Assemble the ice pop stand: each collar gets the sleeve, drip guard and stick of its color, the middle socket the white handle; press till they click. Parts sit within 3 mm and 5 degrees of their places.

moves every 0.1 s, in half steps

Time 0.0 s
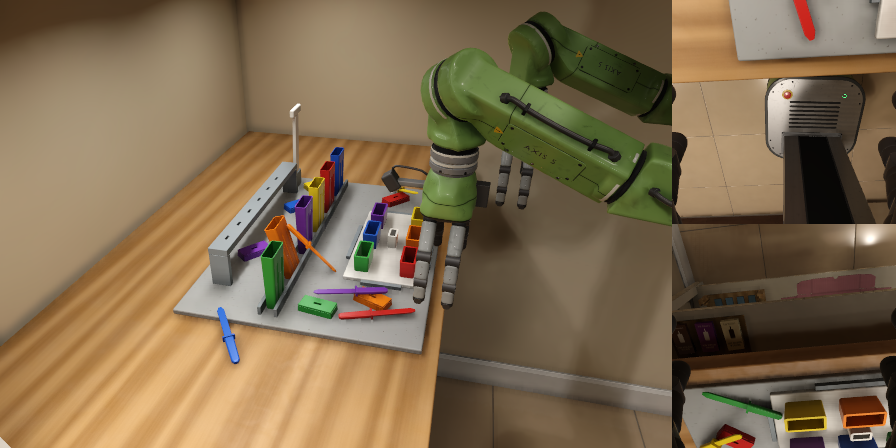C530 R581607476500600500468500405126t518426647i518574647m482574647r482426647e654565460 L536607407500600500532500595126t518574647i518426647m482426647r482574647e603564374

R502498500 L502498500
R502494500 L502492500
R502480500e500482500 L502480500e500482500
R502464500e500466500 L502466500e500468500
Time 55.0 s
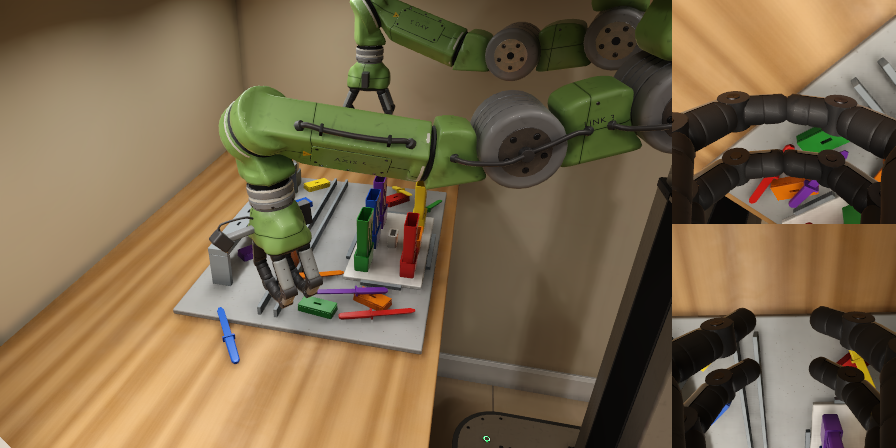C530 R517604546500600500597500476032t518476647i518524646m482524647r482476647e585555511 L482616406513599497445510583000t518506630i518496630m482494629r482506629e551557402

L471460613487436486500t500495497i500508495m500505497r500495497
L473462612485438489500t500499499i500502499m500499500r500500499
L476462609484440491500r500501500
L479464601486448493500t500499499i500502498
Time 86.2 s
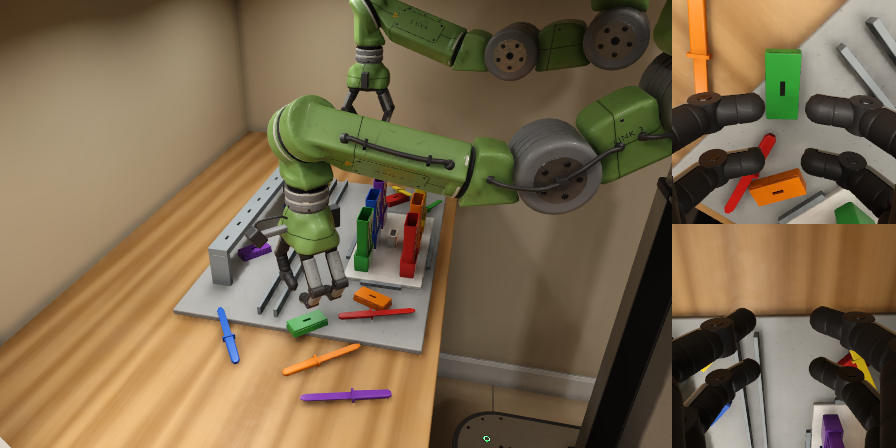C530 R517604546500600500597500476032t518476647i518524646m482524647r482476647e585555511 L489622411500600500449499586023t518520632i518481632m482480632r482520632e566567402

Lt500541517i500457517m500458517r500543517
Lt500545509i500452509m500453509r500547509
Lt500534501i500466501m500466501r500534501
Lt500517498
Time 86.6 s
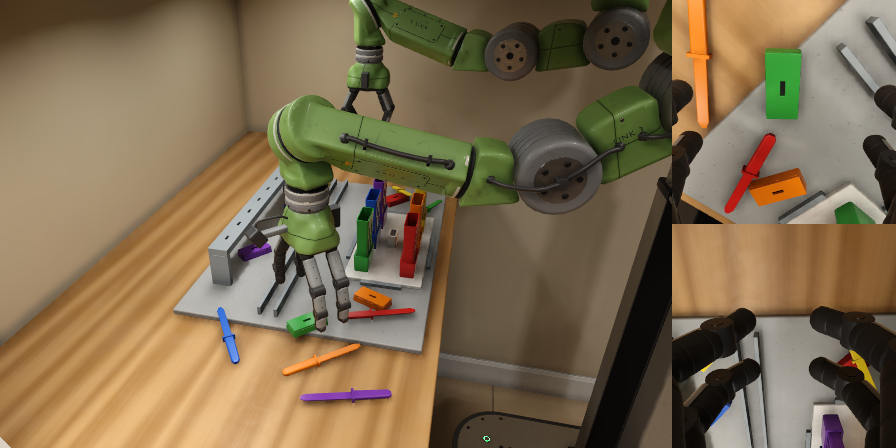C530 R517604546500600500597500476032t518476647i518524646m482524647r482476647e585555511 L489622411500600500449499586121t518568647i518431648m482432648r482568648e566567402

hold
hold
L502518500t500494500i500503500m500503500r500497500
L502534500t500488500i500508500m500509500r500491500
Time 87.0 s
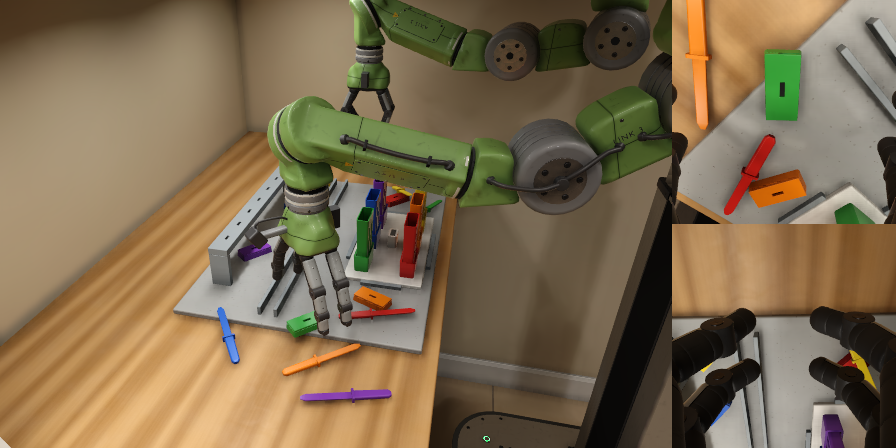C530 R517604546500600500597500476032t518476647i518524646m482524647r482476647e585555511 L489623411499600500449500586126t518573647i518427647m482427646r482573647e566567402

L502526500t500488500i500512500m500512500r500488500
L502508500t500490500i500511500m500512500r500489500
Lt500494500i500511500m500512500r500489500
Lt500495500i500511500m500512500r500489500
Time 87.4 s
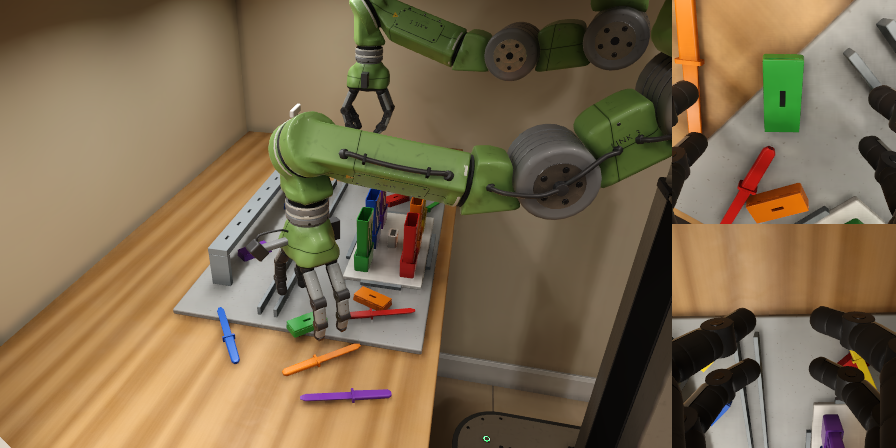C530 R517604546500600500597500476032t518476647i518524646m482524647r482476647e585555511 L489627411500600500449500586101t518558647i518441647m482442647r482559647e566569402

Lt500496500i500511500m500512500r500489500
Lt500495500i500511500m500512500r500489500
Lt500493500i500511500m500512500r500489500
Lt500492500i500511500m500512500r500489500
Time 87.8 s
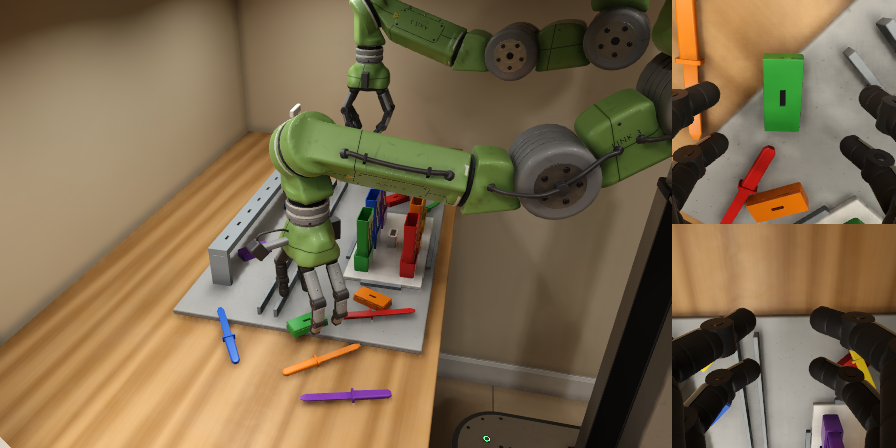C530 R517604546500600500597500476032t518476647i518524646m482524647r482476647e585555511 L489627411500600500449499586082t518552647i518454647m482456647r482545647e566569402

L502508498t500491500i500511500m500512500r500488500
L502522498500500498500t500491500i500512500m500512500r500488500
L502528500t500491500i500512500m500512500r500488500
L502528500t500491500i500512500m500512500r500488500
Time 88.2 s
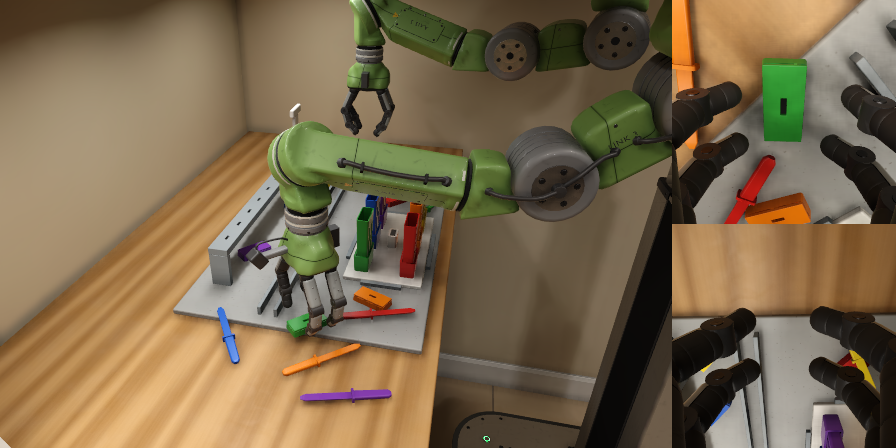C530 R517604546500600500597500476032t518476647i518524646m482524647r482476647e585555511 L489631411501600500449500586057t518541647i518468647m482470647r482532647e566570402

L502518500t500488500i500513500m500512500r500487500
L502506500t500488500i500513500m500507500r500488500
Lt500487500i500506500m500506500r500494500
Lt500487500i500505500m500504500r500493499
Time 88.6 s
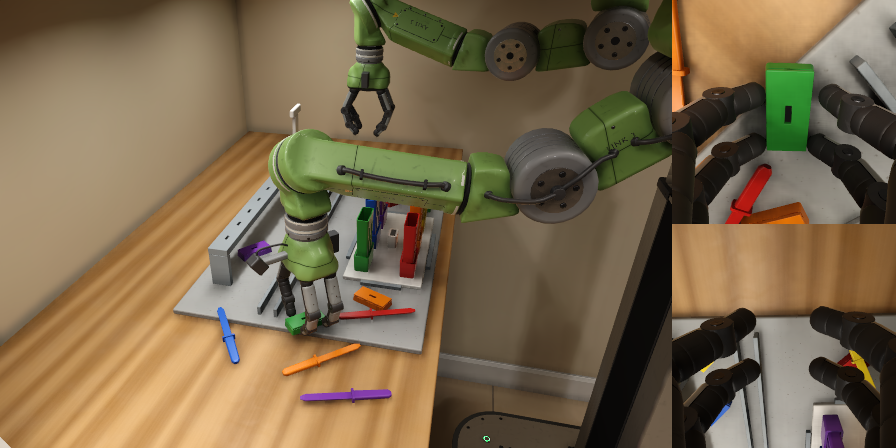C530 R517604546500600500597500476032t518476647i518524646m482524647r482476647e585555511 L489632411500600501449500586029t518527647i518482647m482481647r482524648e566570402

Lt500498499i500504499m500503499r500494498
Lt500495497i500514494m500512495r500484494
Lt500487494i500526488m500524489r500472489
Lt500478491i500532483m500531484r500465484
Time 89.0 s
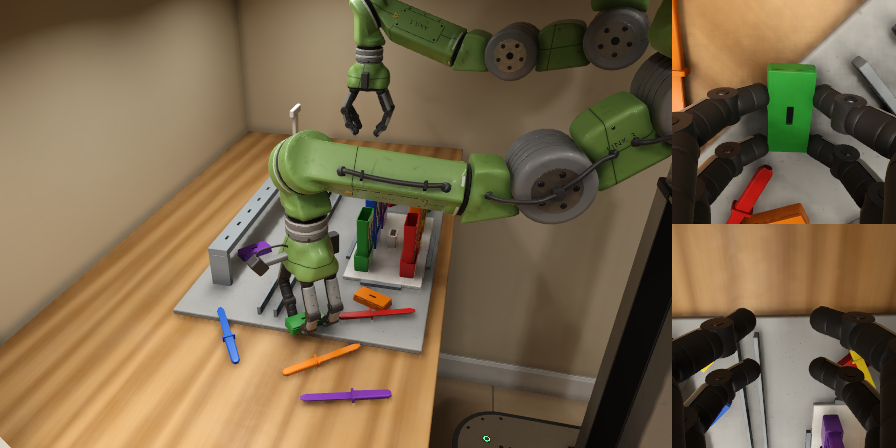C530 R517604546500600500597500476032t518476647i518524646m482524647r482476647e585555511 L489633411500600501449500586023t518523646i518484646m482484646r482522647e566570402

Lr500465484
Li500529485m500529485
hold
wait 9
L505486503498496500500
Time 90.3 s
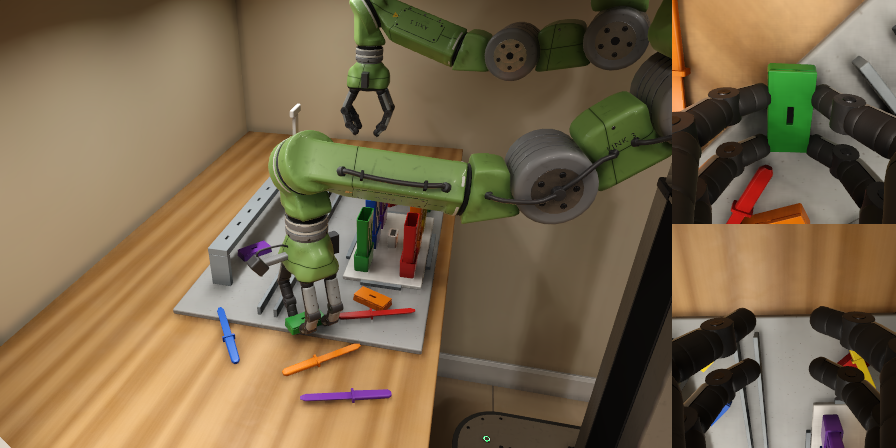C530 R517604546500600500597500476032t518476647i518524646m482524647r482476647e585555511 L489633411500600500449500586022t518523646i518485646m482484646r482522647e566570402

L504462511498492500500
L507440533500484500500
L512432557500474500500
L514428573500466500500
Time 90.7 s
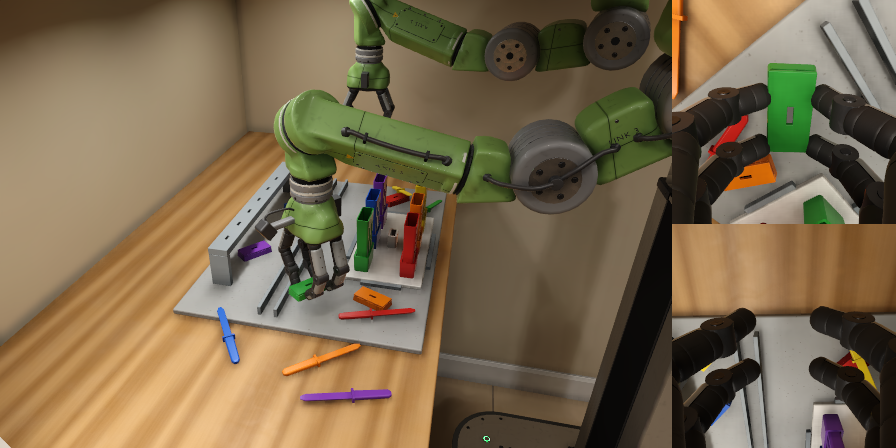C530 R517604546500600500597500476032t518476647i518524646m482524647r482476647e585555511 L491620420499600500436500577022t518523646i518485646m482484646r482522647e566568404

L515428579500460500500
L515432579500458498500
L512432577502458498500
L520436575502458500500
